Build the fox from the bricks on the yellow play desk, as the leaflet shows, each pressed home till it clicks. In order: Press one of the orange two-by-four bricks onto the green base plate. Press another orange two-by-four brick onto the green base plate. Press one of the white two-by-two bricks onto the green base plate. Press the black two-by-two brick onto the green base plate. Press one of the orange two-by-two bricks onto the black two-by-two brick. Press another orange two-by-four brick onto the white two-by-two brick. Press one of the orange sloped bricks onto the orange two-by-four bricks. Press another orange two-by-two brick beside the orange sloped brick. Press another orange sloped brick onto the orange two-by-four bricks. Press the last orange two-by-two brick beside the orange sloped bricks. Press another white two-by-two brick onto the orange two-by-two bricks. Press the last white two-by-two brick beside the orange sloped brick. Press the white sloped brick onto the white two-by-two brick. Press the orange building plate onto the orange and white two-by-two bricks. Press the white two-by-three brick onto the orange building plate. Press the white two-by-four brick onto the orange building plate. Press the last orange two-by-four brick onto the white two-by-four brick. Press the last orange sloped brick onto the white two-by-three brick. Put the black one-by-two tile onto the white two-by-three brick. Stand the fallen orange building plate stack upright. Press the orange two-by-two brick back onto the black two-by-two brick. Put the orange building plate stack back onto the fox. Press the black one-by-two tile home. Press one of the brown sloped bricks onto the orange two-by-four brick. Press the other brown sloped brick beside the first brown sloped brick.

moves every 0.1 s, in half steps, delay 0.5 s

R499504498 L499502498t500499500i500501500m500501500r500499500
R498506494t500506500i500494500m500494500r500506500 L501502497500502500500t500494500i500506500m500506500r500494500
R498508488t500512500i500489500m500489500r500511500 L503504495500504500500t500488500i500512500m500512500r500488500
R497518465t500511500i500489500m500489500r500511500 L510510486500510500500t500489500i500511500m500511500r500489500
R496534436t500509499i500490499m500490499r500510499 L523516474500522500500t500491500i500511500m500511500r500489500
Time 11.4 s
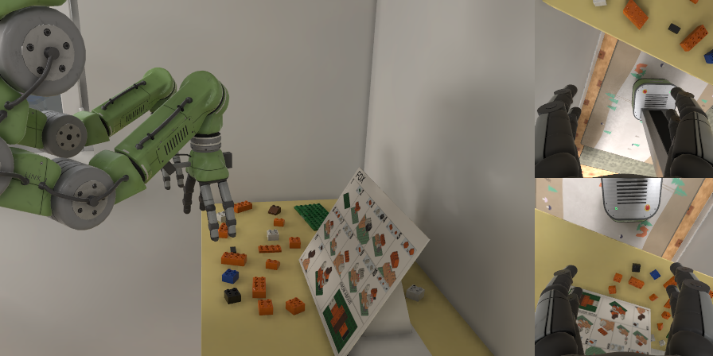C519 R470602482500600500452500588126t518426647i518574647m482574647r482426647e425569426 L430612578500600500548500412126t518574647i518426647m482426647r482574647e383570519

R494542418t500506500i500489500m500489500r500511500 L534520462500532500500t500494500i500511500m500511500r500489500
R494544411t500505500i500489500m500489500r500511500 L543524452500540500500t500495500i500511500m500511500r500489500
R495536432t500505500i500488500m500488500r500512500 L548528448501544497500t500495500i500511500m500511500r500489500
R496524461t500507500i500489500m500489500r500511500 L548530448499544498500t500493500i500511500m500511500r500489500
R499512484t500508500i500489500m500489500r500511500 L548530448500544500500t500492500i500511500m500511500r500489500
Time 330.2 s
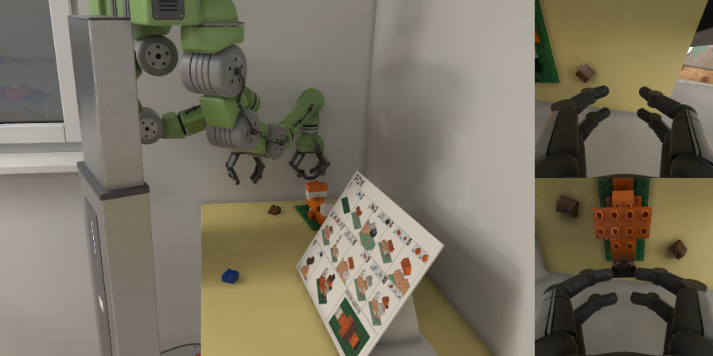C519 R537635645502600502403503475025t519480631i518521631m482516630r482483630e499588577 L484631630500600500403500476041t518529647i518471646m482472646r482529646e411585608

Rt500504498i501494497r500501499
R500506500i501494497m500499500
Ri501494497
Ri501493497
Rt500503499i501496498
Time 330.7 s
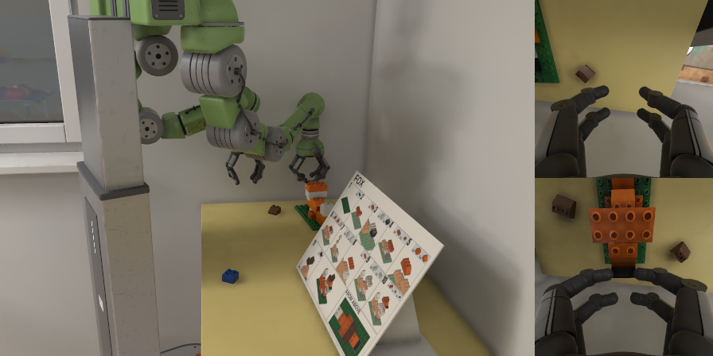C519 R537638644502600503403503475025t519479631i518521631m482516629r482484630e498590576 L484631630500600500403500476041t518529647i518471646m482472646r482529646e411585608

Rt500501500i500499500
Rt500499500i500501500m500501500r500499500
Rt500498500i500502500m500502500r500498500
Rt500497500i500503500m500503500r500497500
Rt500497500i500503500m500504500r500497500
Rt500494500i500506500m500509501r500491501
Rt500494499i500507500m500511501r500490501
Ri500504500r500491501
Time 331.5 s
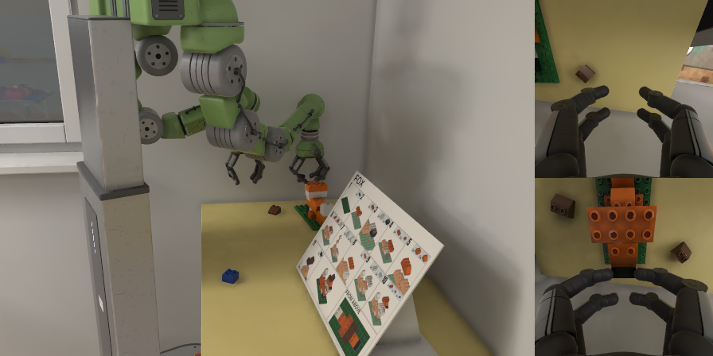C519 R537639644502600503403503475025t519479631i518521631m482515629r482485629e498590576 L484631630500600500403500476041t518529647i518471646m482472646r482529646e411585608

Rt500498500
hold
hold
hold
hold
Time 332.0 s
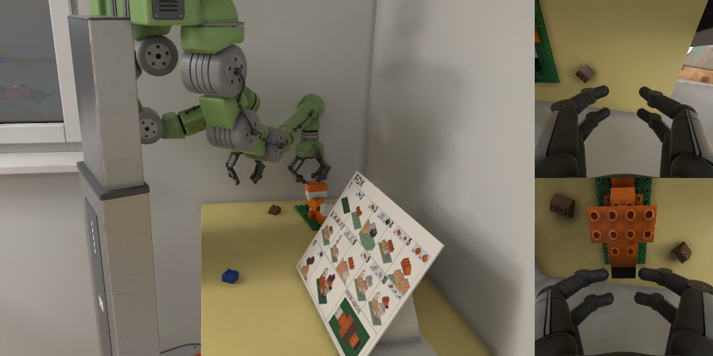C519 R537639644502600503403503475039t519473631i518527631m482524630r482476630e498590576 L484631630500600500403500476041t518529647i518471646m482472646r482529646e411585608

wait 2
R499500498
R501496497t500506500i500497500m500498501r500502501
R502492499t500508500i500495500m500495501r500505501
R502492499i500495500m500495500r500505500
R500494500i500495500m500495500r500505500
R500496500i500495500m500495500r500505500
Ri500495500m500495500r500505500
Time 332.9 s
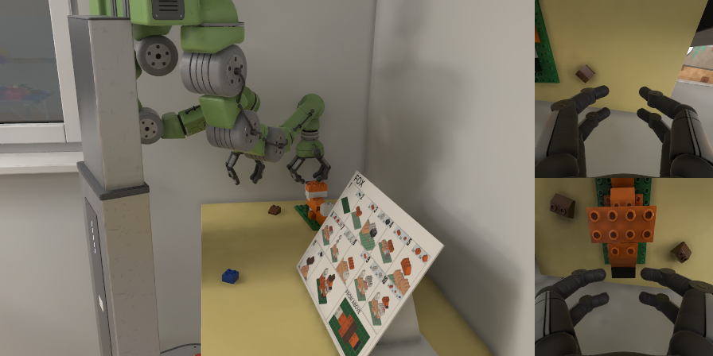C519 R537638644502600503403503475042t519471631i518529631m482528630r482471630e498590576 L484631630500600500403500476041t518529647i518471646m482472646r482529646e411585608

Rt500502500i500495500m500495500r500505500
Rt500503500i500495500m500495500r500505500
Rt500504500i500495500m500495500r500505500
Rt500504500i500495500m500495500r500505500
Rt500504500i500495500m500495500r500505500
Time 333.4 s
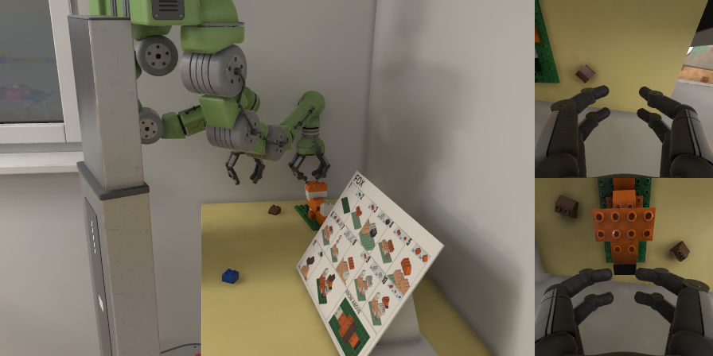C519 R537636645502600503403503475027t519479631i518521631m482521631r482478631e499589576 L484631630500600500403500476041t518529647i518471646m482472646r482529646e411585608

Rt500504500i500495500m500495500r500505500
Rt500504500i500495500m500495500r500505500
Rt500504500i500495500m500495500r500505500
Rt500505500i500495500m500494500r500505500
R499504498t500505500i500495500r500505500
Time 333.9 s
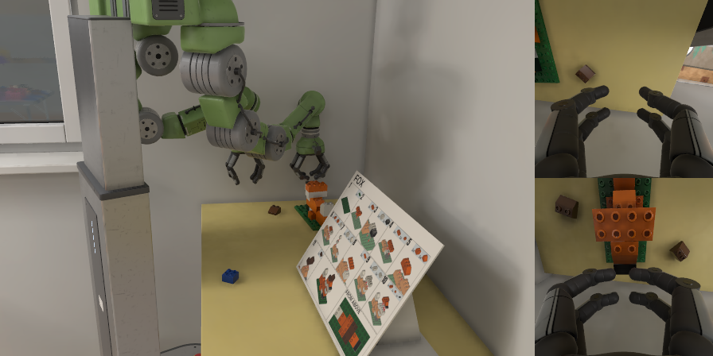C519 R537636645502600503403503475015t519483631i518514631m482514631r482486631e499589576 L484631630500600500403500476041t518529647i518471646m482472646r482529646e411585608

R499508498t500505499
R500510500t500505499r500503499
R500510500t500504497i500492496m500491495r500508495
R499512498t500502498i500495497m500494497r500506497
R499512498m500495497
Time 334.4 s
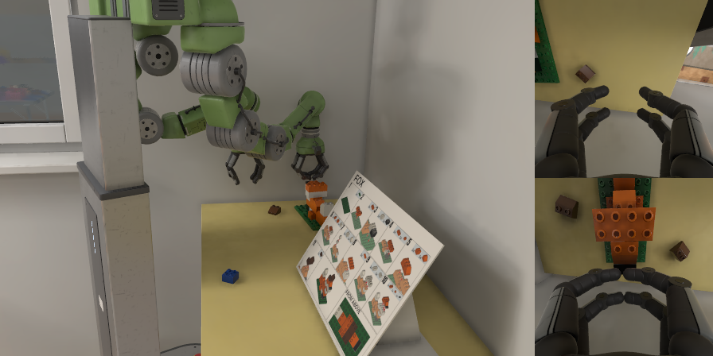C519 R537636645502600503403503475001t519490631i518507631m482507631r482493631e499589576 L484631630500600500403500476041t518529647i518471646m482472646r482529646e411585608

R499512498t500505497i500492495m500491494r500510494
R499514498t500512492i500483488m500481486r500519486
R501516497t500517487i500475480m500474477r500527477
Rt500517487i500475479m500473477r500527477
R499512498i500475480
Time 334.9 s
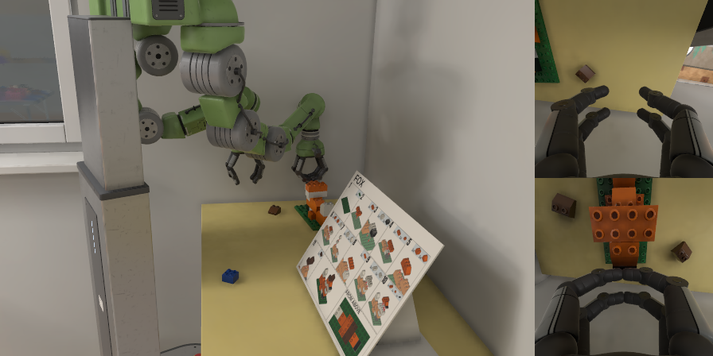C519 R537638645502600503403503475000t519493631i518504631m482505632r482494632e499589576 L484631630500600500403500476041t518529647i518471646m482472646r482529646e411585608

R499510498m500474478
R499506498
R501500497
R499492498
R499486498
R499486498
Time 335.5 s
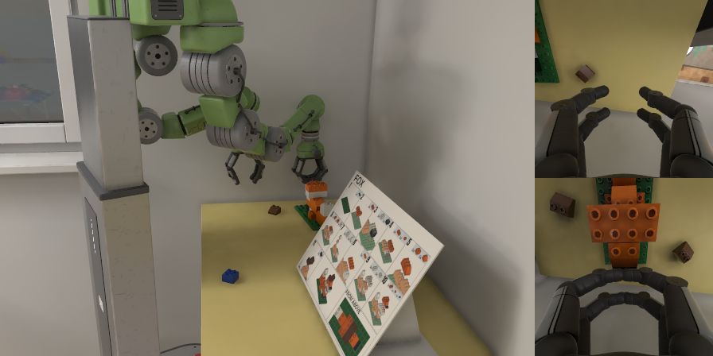C519 R537639645502600503403503475000t519494629i518504629m482505630r482495630e499590576 L483631630500600500403500476041t518529647i518471646m482472646r482529646e411585608

R499488498
hold
hold
Rt500513491i500480485m500479483r500522483
Rt500508494i500485490m500484488r500516488
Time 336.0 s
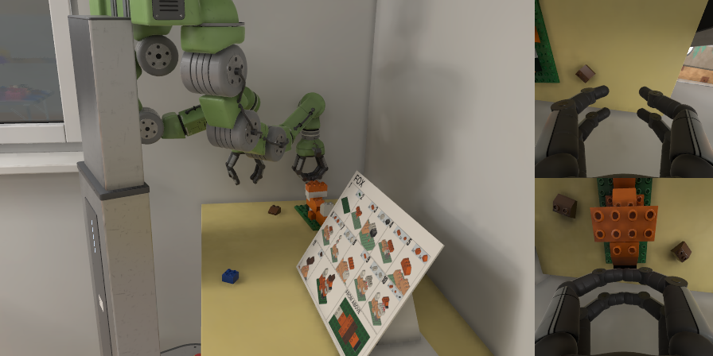C519 R537637645502600503403503475000t519494629i518504629m482505630r482495631e499589576 L484631630500600500403500476041t518529647i518471646m482472646r482529646e411585608

Rt500504497i500491494m500490493r500510493
Rt500499499i500498498m500497497r500503497
Rt500498499i500500499m500499498r500501498
Rt500499499i500501499
Rm500499499
R499498498
R499492496t500507496i500490493m500489492r500511492
